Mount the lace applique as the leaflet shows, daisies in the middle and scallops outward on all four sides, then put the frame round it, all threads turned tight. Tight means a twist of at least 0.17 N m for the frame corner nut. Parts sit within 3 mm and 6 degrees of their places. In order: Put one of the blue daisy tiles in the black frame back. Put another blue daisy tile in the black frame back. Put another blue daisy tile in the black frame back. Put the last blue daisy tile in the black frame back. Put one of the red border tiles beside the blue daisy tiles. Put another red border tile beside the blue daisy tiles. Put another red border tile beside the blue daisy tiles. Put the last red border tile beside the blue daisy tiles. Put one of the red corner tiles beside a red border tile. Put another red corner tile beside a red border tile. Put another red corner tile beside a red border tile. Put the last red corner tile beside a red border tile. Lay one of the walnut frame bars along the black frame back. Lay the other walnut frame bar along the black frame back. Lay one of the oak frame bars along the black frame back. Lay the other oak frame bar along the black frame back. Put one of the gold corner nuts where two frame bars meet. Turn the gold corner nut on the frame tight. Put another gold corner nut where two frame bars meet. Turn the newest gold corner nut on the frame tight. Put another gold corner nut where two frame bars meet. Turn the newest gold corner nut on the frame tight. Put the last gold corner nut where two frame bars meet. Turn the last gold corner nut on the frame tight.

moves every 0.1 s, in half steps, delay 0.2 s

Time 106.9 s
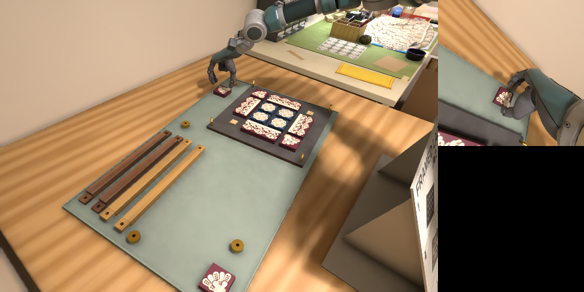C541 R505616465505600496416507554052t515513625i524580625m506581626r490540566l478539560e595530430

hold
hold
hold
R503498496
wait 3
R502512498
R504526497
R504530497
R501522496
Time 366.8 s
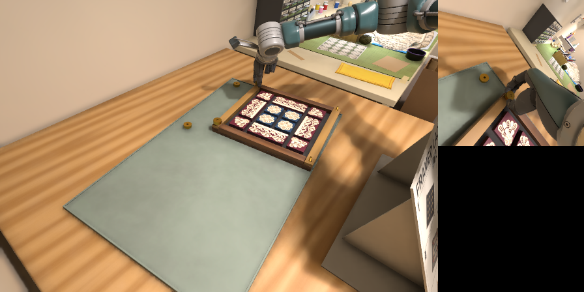C541 R536616470500600505516495599013t509534623i525558625m506565625r490542556l478541551e613546433

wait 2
R504498497500522500500t515530486i494483493
R504498497500538500500
R504496497500530498500
hold
Rt516531485i496481491
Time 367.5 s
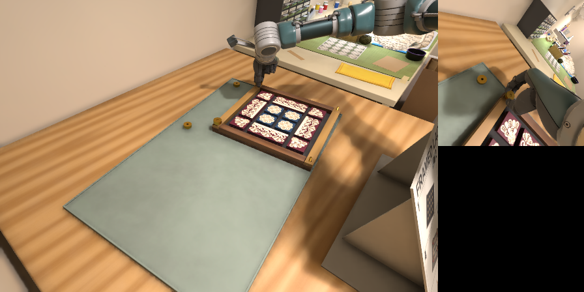C541 R536616470501600505531495595013t510534623i524559626m506565626r489543556l478542551e609547432

hold
hold
R503498496t517531485i497481492m500479490
R501498490498502500500t495520490i499484494m500481491
R498496488t493513494m500485493
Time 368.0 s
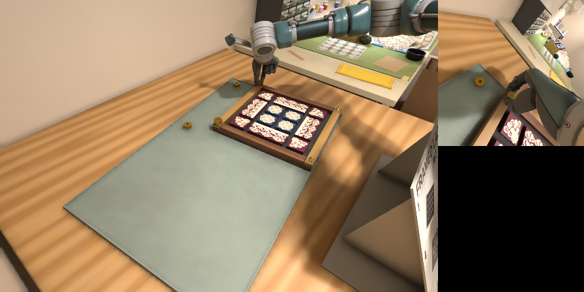C541 R537617471502600505534495594000t526549617i521555624m505561625r489543556l478542551e609547432

R496494488t492510496i499486495m499487495
R496488488t492507497i498487495m499488495
R496482488t491505499i498488496m499489496
R498476488t491503500m501490496
R500476488t490502500i498489497m501491496
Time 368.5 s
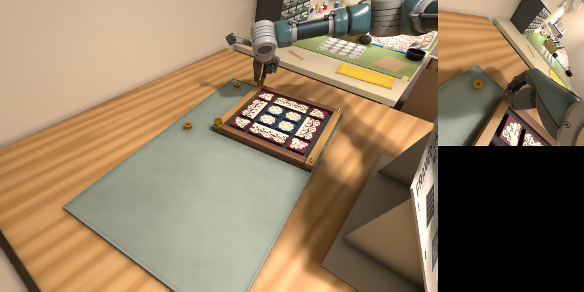C541 R537616471502600504534495594000t527550618i523557625m505558625r489543556l478542551e608547432

R499486492
R498494498t494503499
Rt492488505i501498500m500506504r500500502l500499502
Rt492493504i501495499m500502504r501498510l501498509
Rt494497503m500500503l501498508
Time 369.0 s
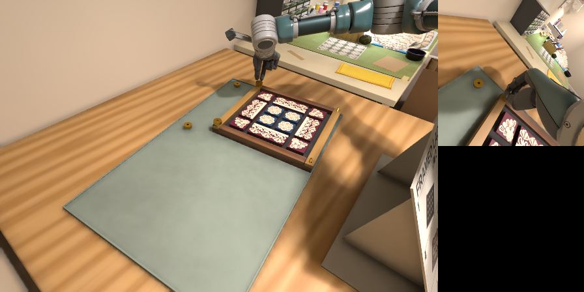C541 R537612469502600504534496594000t523547621i523556626m506550621r489543556l478541551e609546432

Rt499503501i500497500m500497501
R502498498500498500500t500504499i499498500m500499499
R502500498500470500500t500501499i499501500m500502499
R504502499500428500500t500491499i501510501m500510500
R508500499500404502500t500484500i501512500m500514500
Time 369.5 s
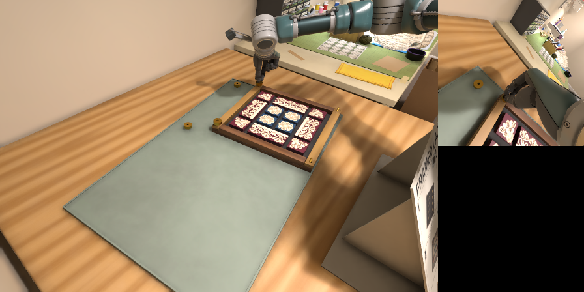C541 R537612470501600504531496595000t515542625i524551626m506552625r491541566l479539559e611545433

R508498499500398502500t500484500i500513499m500515500
R504498497502426502500i499511499
R499498496502466502500
Rt500498500
hold
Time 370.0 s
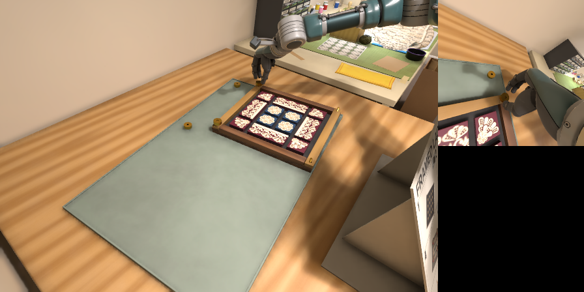C541 R538613470498600505460495592029t515525624i524568625m506570625r491541566l479539559e629540436

hold
hold
hold
R503502494500530500500
R505504491500554500500e457514498
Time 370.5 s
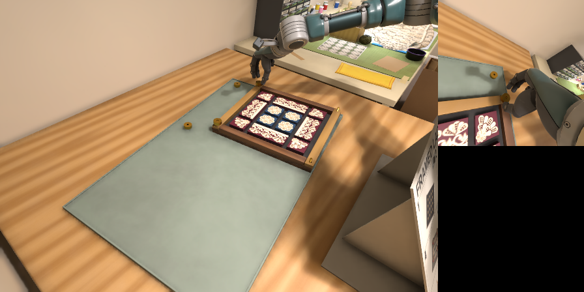C541 R538613470498600504459495591032t515523624i523570625m506570625r491541566l479539559e629540436

R501502490500542500500e464506499
Re484500500
hold
hold
R502498498
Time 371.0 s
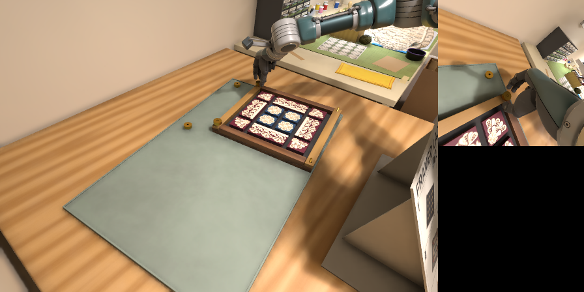C541 R538614468499600504484495599032t515523624i523570625m506570625r491541566l479539559e623542435

hold
R502504498t500505500i500496500m500496500
R502514498
R502516498t500505500i500496500m500496500
R500508498t500504500i500496500m500496500
R499500496500500500500t500504500i500501500m500496500
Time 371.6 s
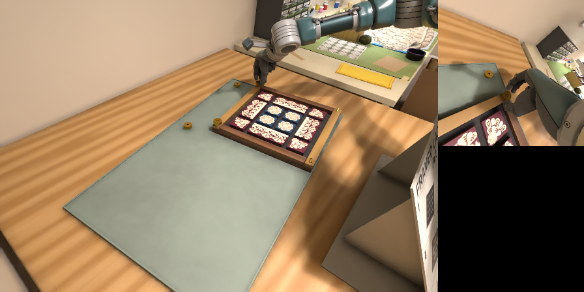C541 R538616469499600504484495599024t515528624i524567625m506567625r491541566l479539559e623542435

Rm500495500
Rt500504499i500496499m500498499
Rt501515495i499490498m500493497r500500498l500500498
Rr500500497
Rt502517494i499491498m500491496l501500497
R502498498500502500500t502520493i498489497m499490496r499500497
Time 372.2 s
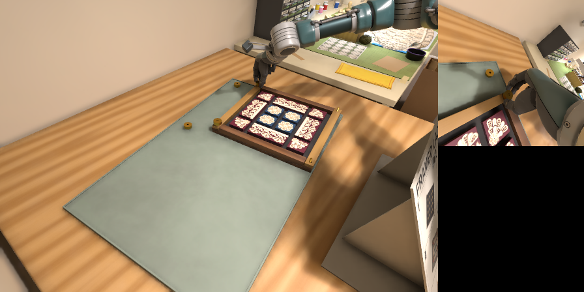C541 R538616469499600504484496599017t515532624i524565625m506563625r491541565l479539559e622543435

Rt502521492i498488496m499489495r499500497l501501498
R500498498500506500500t502522492i498487496m500488495r500500497l500500498
R500498498500514500500t502523491r500501497l500500498
R500498498500526500500t502524491i498487496l500500498
R499498496500540500500t503527488i497485495m499487494r500501497l500501498
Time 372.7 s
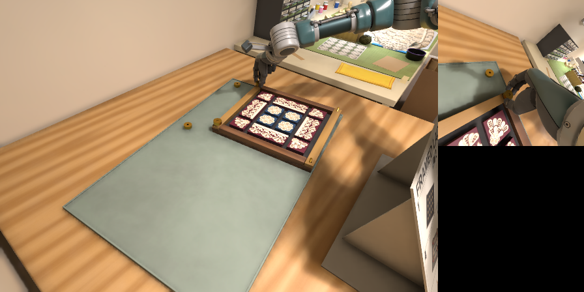C541 R538616469499600504488496599015t515533624i524564625m506562624r490541560l479540555e621543435

R499498496500550500500t505529488i497485495m499486494l500501498
R500498498500552500500t507530487i497484495m499485493r500501498
R502498498500540498500t509531486i497483494m499484492l500501499
R501498496500520498500t511531486r499501499l500501499
Ri496484494
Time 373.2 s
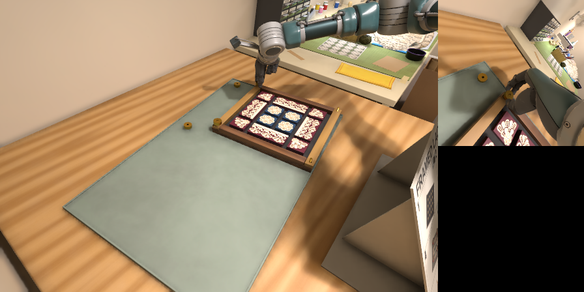C541 R538616469501600504527496596013t510534623i525563625m506562625r490542556l478541552e610547433

Rt512530486
hold
Rt513530486i496483493m501485493r500501500
hold
Ri495480492m501490495
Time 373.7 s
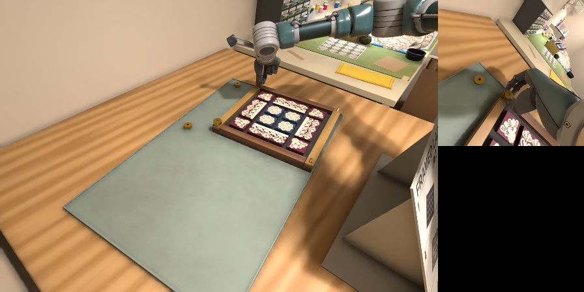C541 R538616469502600504531496595011t511535623i525564625m504559623r489543556l478542551e610547432

hold
R500498498
Rm499491496
hold
hold
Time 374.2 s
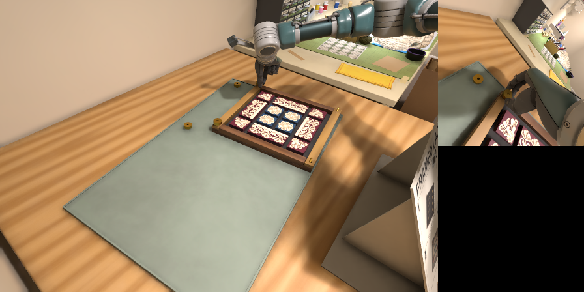C541 R539617468502600504532496595011t514535623i523565625m506558623r490543556l478542551e610547432

R502498498
hold
Rt510530486i498478492m500494497
hold
hold
hold
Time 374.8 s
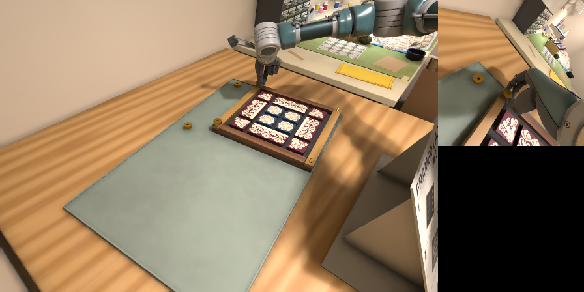C541 R539617468502600504531496595010t514535623i525565626m505555622r490543556l478542551e611547433

Ri495477491m500496499
hold
R500498500500498500500t508524490i496481493m500497499
R498498500500488500500t503510497i500492498m500499499
R496496501500476502500t501500500i501500500m500500499
R494496501500472502500t500499500i501501500m500501500
R494498501502476502500t500499500i501502500m500502500
R496496501502482502500t500499499i500502499m500504500
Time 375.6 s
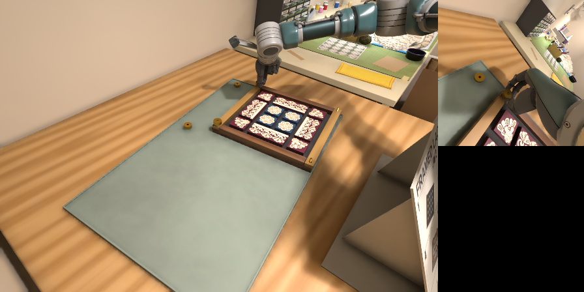C541 R539616468501600504521496598013t514533624i524566626m505555622r490543556l478542551e614546433

R496494501500486502500t500495500i500504500m500509501r500499501l500500501
R496490501500490500500t500491500i499505500m501515503r500498503l500499504
R498484498500488500500i499502500m501516503r500497504l500499503
R504482497500460500500t501496501m502509502r500499506l501498505
R508482497500424502500i500499500m501502501l501500503
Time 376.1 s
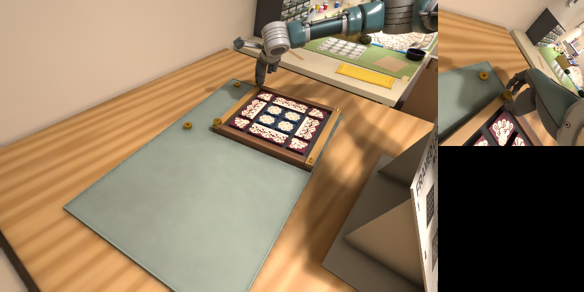C541 R538615469500600504507496600029t514526624i524572626m505567624r490542558l478541553e617545434

R508488499500406502500i500499500m500498500r500500502l501500502
R506494499500406502500r500500502l500500502
R502498498502436502500m500499500r500500502
Rr500500502
Rr500500502
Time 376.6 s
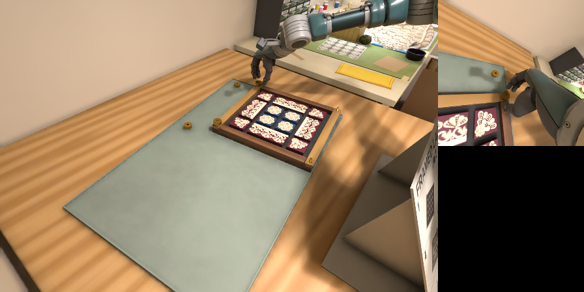C541 R539613469498600503447496585032t515523624i524571625m506571625r490541563l478540557e632539436

R502498498500500500500l501499501
hold
hold
R500514500t500503500i500498500m500498500
R498528500t500505500i500495500m500495500
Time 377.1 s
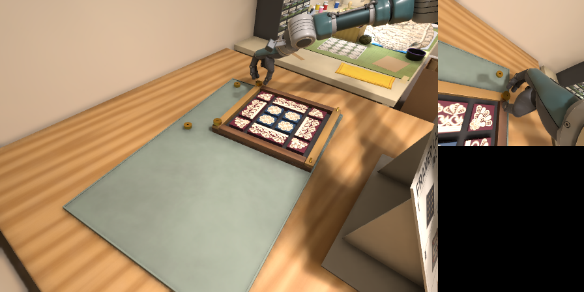C541 R538613469497600504438495578032t515523625i524571625m506571625r490541566l479539560e634538436

R500522500t500505500i500495500
Rt500505500i500495500m500495500
R502502498500500500500t500505500i500495500m500495500
Rt500505500i500499500m500495500
Rt500506500m500498500
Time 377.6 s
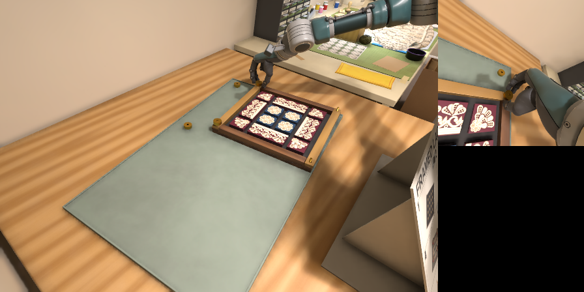C541 R538616469497600504438495578022t515528625i524566626m506564625r490541566l479539560e633540435

Rt500506500m500501500
Rt501508497i499493498m500496498
Rt502520492i498487496m499488495r500500497l500501498
R502502498500502500500t504531485i497481493m499483492l501500497
R502500498500504500500t504534484i497481493m499483492r500500497l501500497
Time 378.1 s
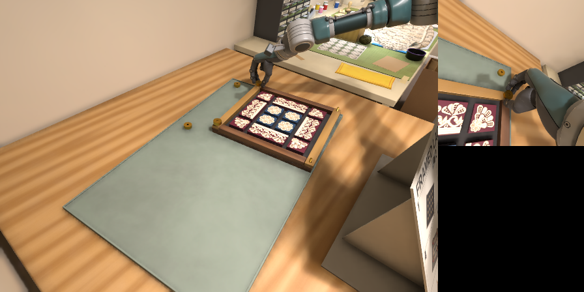C541 R538617469497600503438496578016t515532624i524564625m506562625r490541565l479539559e632540435

R499500496500510500500t504533485i497481493m499485493r500500497l501501498e490498501
R499500496500518500500r500500497l501500498
R500500498502532500500m500485493r500500497l500500498
R502500498502546500500r500500497l500500498
R499500496500552500500
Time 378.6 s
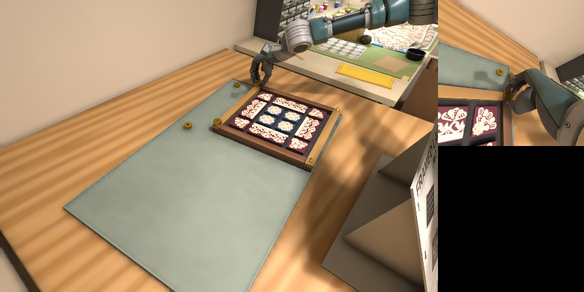C541 R538617469497600503446496584014t513533624i524563625m505560625r490540561l479540555e631540436

R500500498500550500500t509532485m499483492r500501497l500501498
R502500498500532498500
Rt514532485i497485494m499482491l500501498
R502498498500502500500i496483494m500485493r500501499
hold
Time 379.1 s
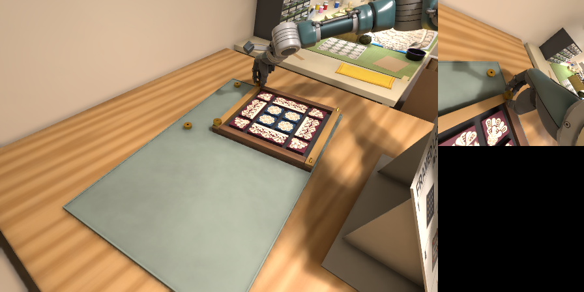C541 R538617469499600504481496598010t509535623i525562625m505559624r490541557l478541552e623544435

R500498498
Rt514531485i495481492m501488493r499501499l500501500
hold
hold
R496498497500520500500
R496498497500540500500
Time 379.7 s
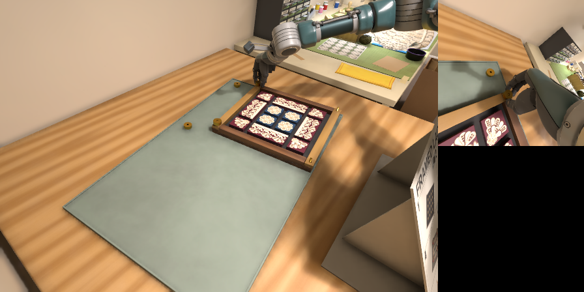C541 R538617469499600504481496598011t511535623i524564626m506558624r490542556l478542551e624544435

R496498497500548500500
R491498495500548502500t514530486i497479492m499492497r500501500e451510492
R492498497500548500500t514526488m499498500e448512489
R492496497500544500500e452514488
R494496497500528500500
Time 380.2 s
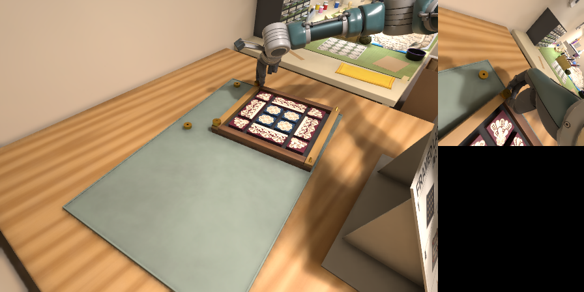C541 R539617469501600504516496599002t510539622i523563625m506549620r490543556l478542551e613547433

Rt503521489i499487495m500495498
Ri499487495
Rt498489506i502506502m501507506r500497510l501497508
Rt498492506m501504505
Rm501501504
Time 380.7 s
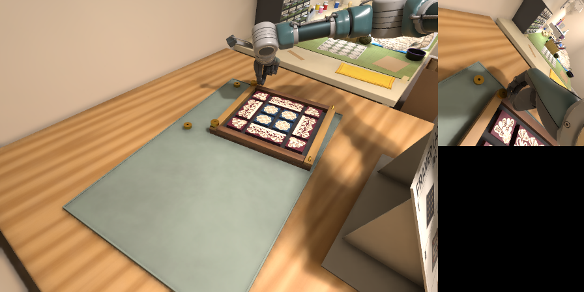C541 R538617469502600504532496595000t517550619i522557624m505549621r490543557l478542551e609548432

Rt499498501i500495499m500499500r500500502
Rt501512494i498487496m500493496r500500498l500500498
R497502496t503523486i497482493m499487492r500500497l501500497
Rt503524485i497483493m499487492r500500497
Rt503523486r500500497l501501497
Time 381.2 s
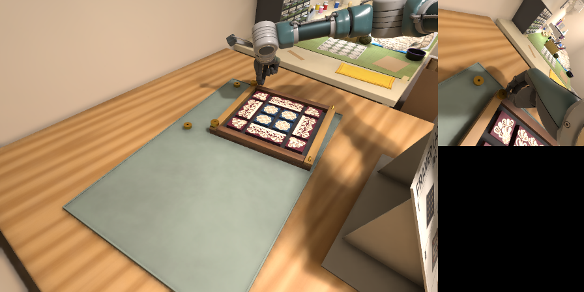C541 R538617469502600504532496595000t517550621i524557625m506550624r490540564l478539558e609548432

Rr500500497
R502496498t502515492i496486495m500498499r500500497l500500498
R502488498t502511494i497488495m500500501r500501497l500500498
R501482496t501508496i497490496m500501501r500501497l500501498
R501478496t501506497i498491496m500502501l500501498
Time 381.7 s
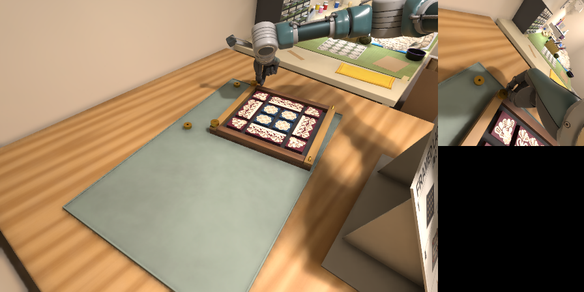C541 R538617469502600504532496595000t516555619i524557625m505542619r490540560l479540554e609548432

R500480498t501505498i498491497m501503502r500501498
R500488498t501504498i498492497l500501499
R502496498t500503499i498492498r500501499l500501499
Rt498495502i499496500m500506504r500501498l500501498
Rt498492503i500498500m500508505r500501499l500501500
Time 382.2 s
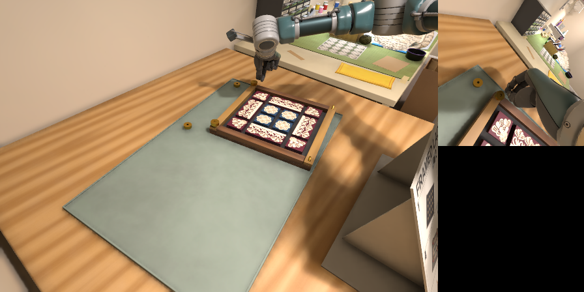C541 R538613469502600504532496595000t517553620i524559626m506543620r490542556l478542551e610547433

Rt498493502m500507504r500500502l501499502
Ri500497499r500500503l501499503
Rr500499503l501499503
Rm500505503
Rr500500502
R502498498l500499501
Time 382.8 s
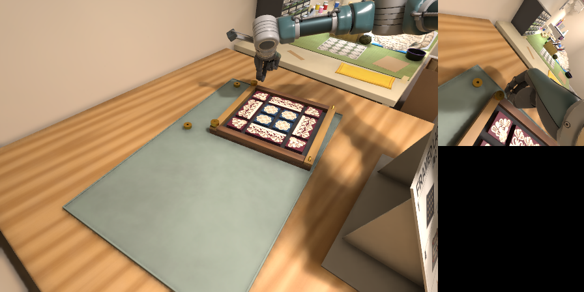C541 R538613469502600504532496595000t517550621i525558626m505545622r490541559l479541554e610547433

hold
Rt498495501
R502500498500470500500t498492502i499501500m500508503r500499501l500500501
R502502498500430502500t498483503i501507500m500515503r500500502l500500502
R506502499502404502500t498475502i502513500m500521503r499500503l501498503
R506498497502398502500t498479501i500512500m500518501r499500503l501499503
R502496498500426502500i499507500r500500502l500500502
